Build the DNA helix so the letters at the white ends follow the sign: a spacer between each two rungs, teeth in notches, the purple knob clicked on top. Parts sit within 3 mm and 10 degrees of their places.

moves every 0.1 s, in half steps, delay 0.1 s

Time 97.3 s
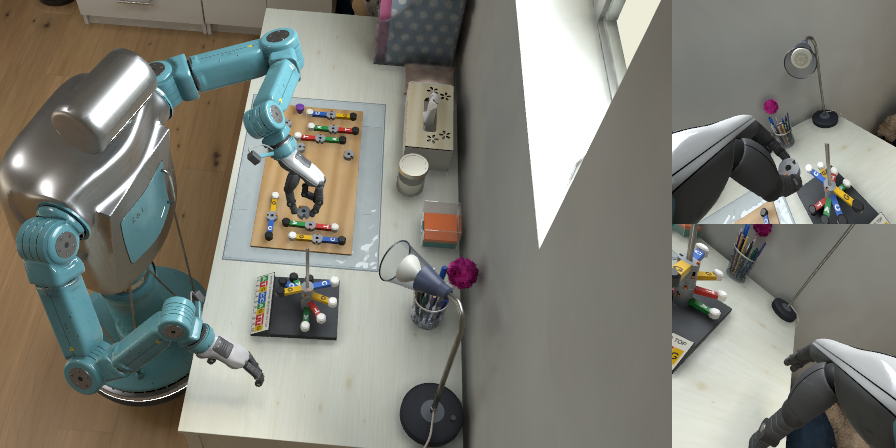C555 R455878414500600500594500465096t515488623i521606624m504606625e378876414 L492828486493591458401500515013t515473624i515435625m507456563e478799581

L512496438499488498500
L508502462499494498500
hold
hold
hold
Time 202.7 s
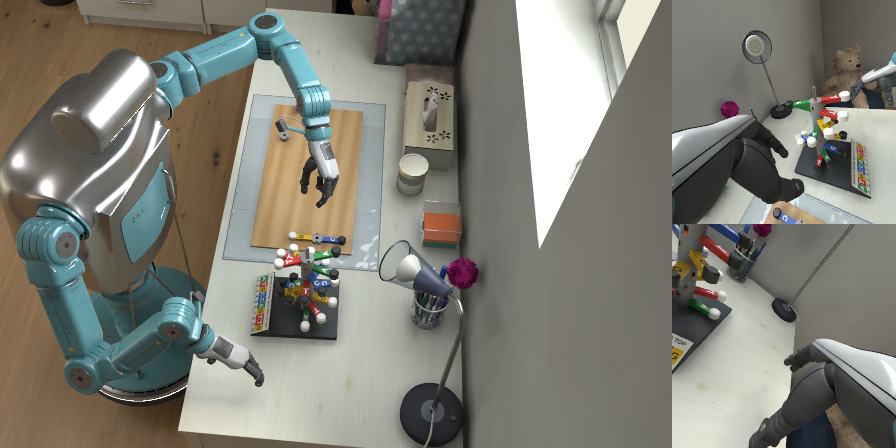C555 R455877414500600500594500465096t515488623i521606624m504606625e377876414 L496847514469591471434501575023t515479624i515427626m506457574e466811612

L483536606500508500500
L482536605500508500500
L482536605501508502500
L483534606503508501500
L483534606502508499500
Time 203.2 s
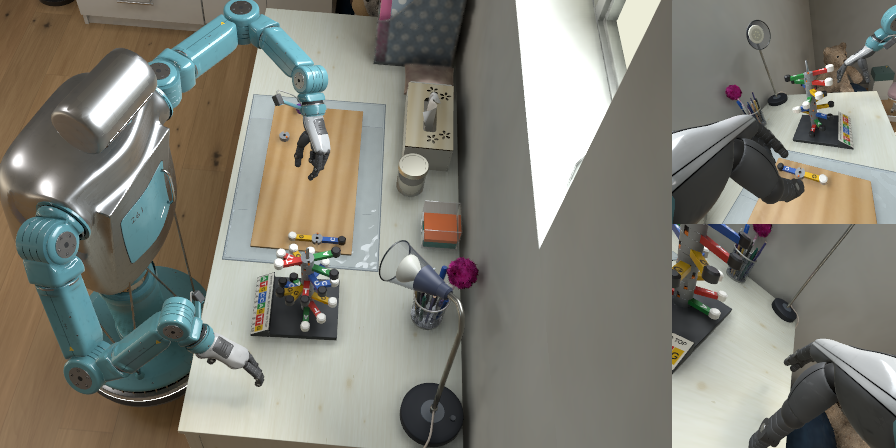C555 R455878414500600500594500465096t515488623i521606624m504606625e377876414 L491856542467590473439501579023t515479624i515427626m506457574e448815630

L483536606500510500500
L483536606500510500500
L483536606501508502500
L481536607503508501500
L481536607502508499500e459500516
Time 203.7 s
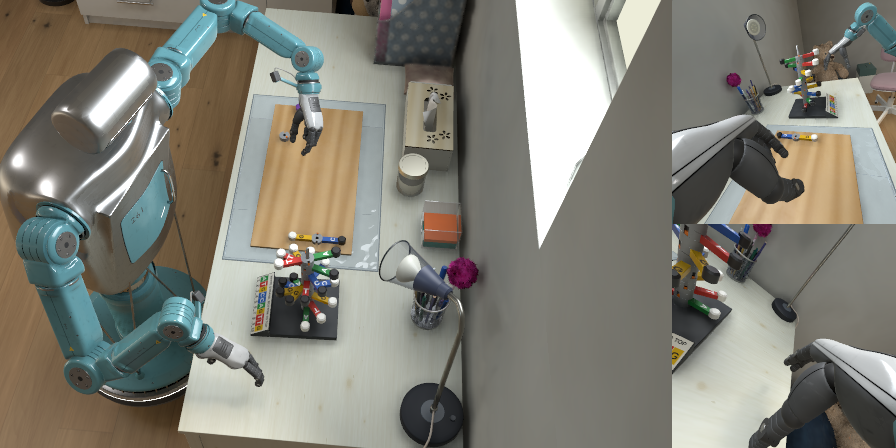C555 R455878414500600500594500465096t515488623i521606624m504606625e377876414 L487865569465590476444501583023t515479624i515427626m506457574e432813638

L483536606500508500500
L484536604500508500500
L483542597502508499500
L482548587502508499500
L483558573501506502500
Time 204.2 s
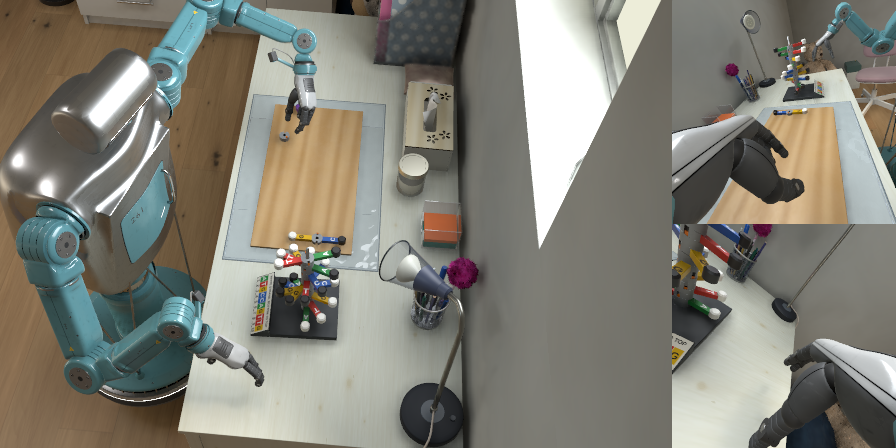C555 R455878414500600500594500465096t515488623i521606624m504606625e377876414 L482875597464591478450501587023t515479624i515427626m506457574e423813641

L484568554501506502500
L488568535
L492558515
L495538503
L499518498
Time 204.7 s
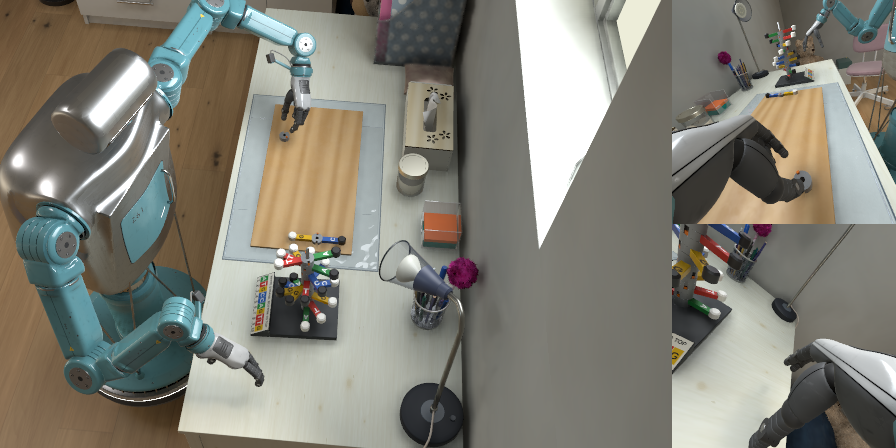C555 R455878414500600500594500465096t515488623i521606624m504606625e377876414 L479890609462590480454501589023t515479624i515427626m506457574e427814640

hold
L500500500
hold
L499502498
L493514495
L488528493
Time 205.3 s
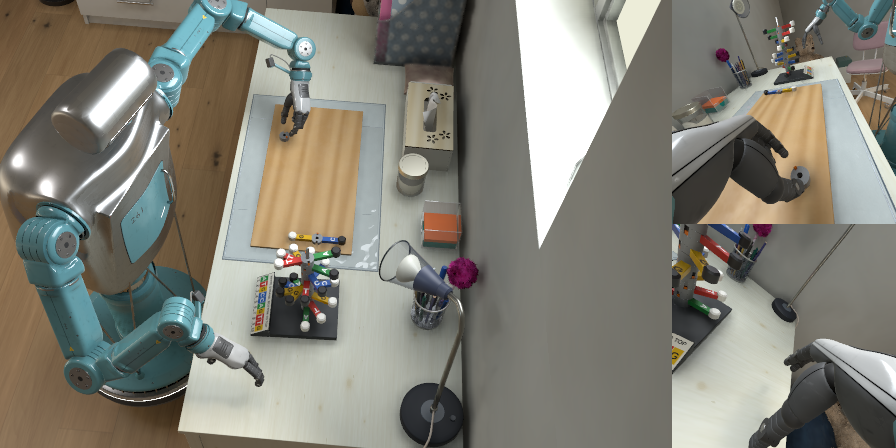C555 R455878414500600500594500465096t515488623i521606624m504606625e377876414 L478893609463591480454500589023t515479624i515427626m506457574e428815640

L488534495
L494532496t500497500i500504500
L496522497t500495500i500506500
Lt500495500i500506500
L500502500t500495500i500507500
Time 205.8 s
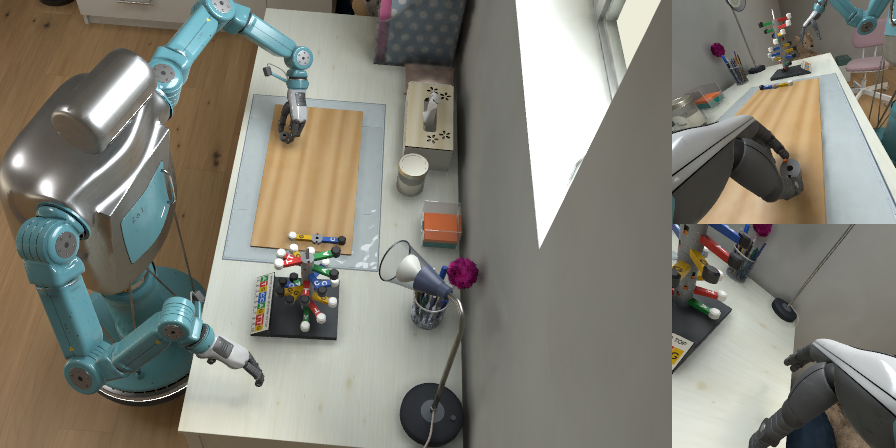C555 R455878414500600500594500465096t515488623i521606624m504606625e377876414 L476900608462591480454500589018t515476624i515430626m506457574e430816639

Lt500495500
Lt500496499i500505498
Lt501489497i502512496m500500498
Lt502482495i503518494m501500497
L500488500t502481494i503519494
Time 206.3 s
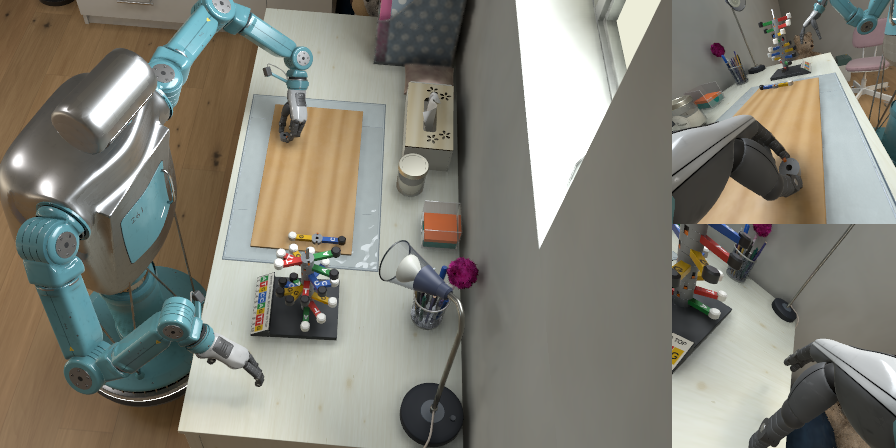C555 R455878414500600500594500465096t515488623i521606624m504606625e377876414 L476900608463591480454500589014t515474624i516434625m506456573e430816639

L500466500t501480494m500500497
L502446490i502519494m500500497
L505434469500498500500m500500497
L507432443500496500500t502481494m500500497
L512438420500496500500
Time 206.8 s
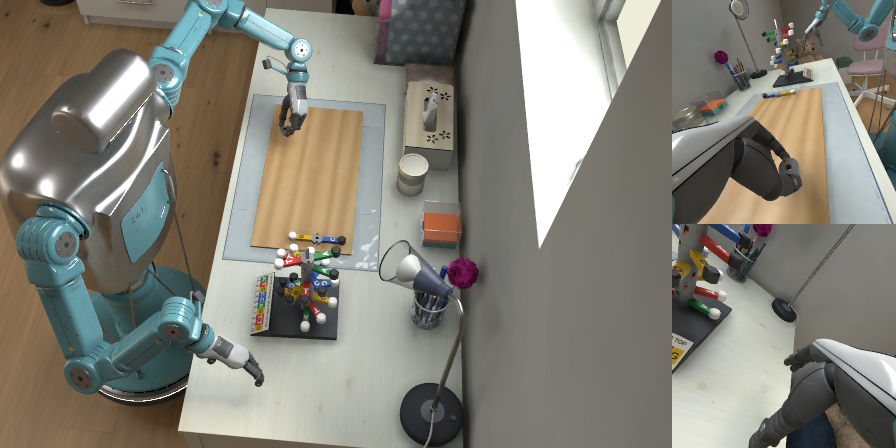C555 R455878414500600500594500465096t515488623i521606624m504606625e377876414 L477889604463591480453500588013t515473624i515434625m507456568e425813641

L516444405500494500500m500500497e498502501
L518446400500494500500
L517446398498494501500m500500497
L514448397498494501500
L514448397498492501500
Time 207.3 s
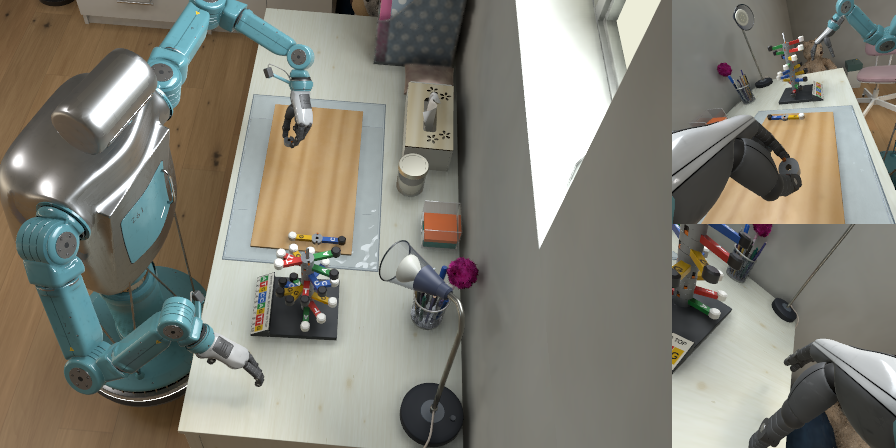C555 R455878414500600500594500465096t515488623i521606624m504606625e378876414 L481874579464591479449500586012t515473624i515434625m507456564e425813641

L517446398499492498500m500499499
L517446398499494498500
L517448398498494501500
L517448398498494501500
L517446398498492501500
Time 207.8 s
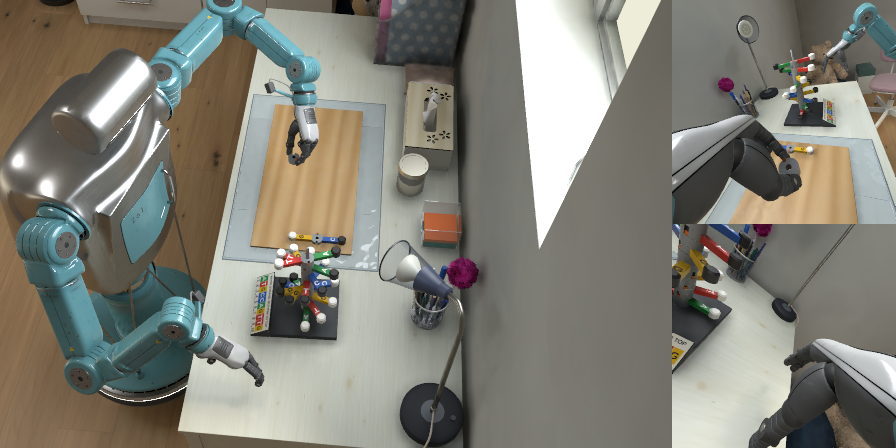C555 R455878414500600500594500465096t515488623i521606624m504606625e378876414 L485860552465591476444500583013t515473624i515434625m507455563e437814636

L514446397500492500500e570496457
L515448399500492500500e574488446
L517448398
L517448398498494501500
L515446399497492499500
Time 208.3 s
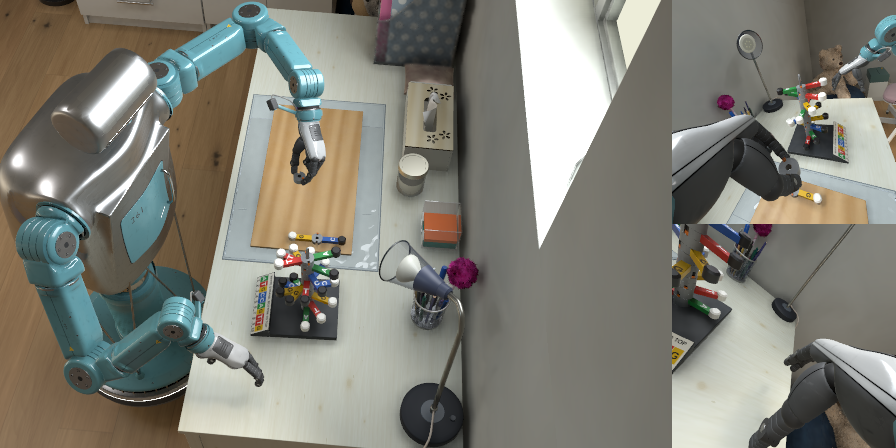C555 R455878414500600500594500465096t515488623i521606624m504606625e377876414 L489847526466591475440500580013t515473624i515434625m507455563e456813623

L515446399499492498500
L517446398499494498500e555466417
L517448398500494500500
L515450399498494501500
L514452397498494501500
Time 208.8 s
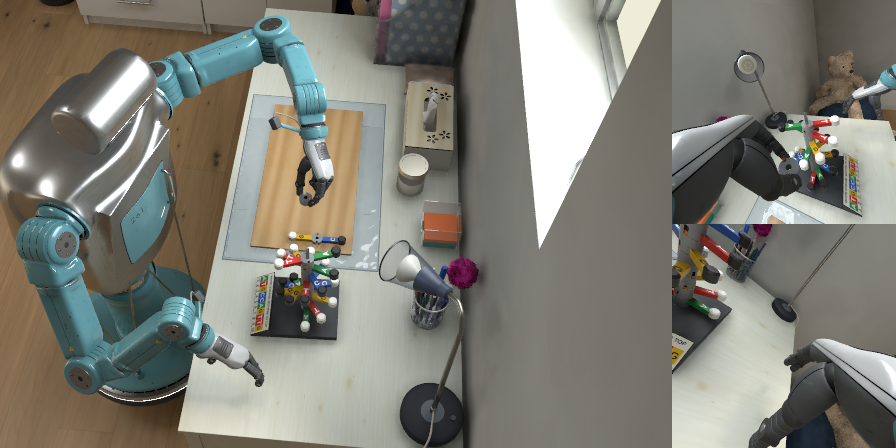C555 R455878414500600500594500465096t515488623i521606624m504606625e377876414 L493833499468591473435500576013t515473624i515434625m507455563e472806602

L516460396499494498500
L517474398499494498500
L514488411499494498500
L511498432e506484435
L507502459e501488462
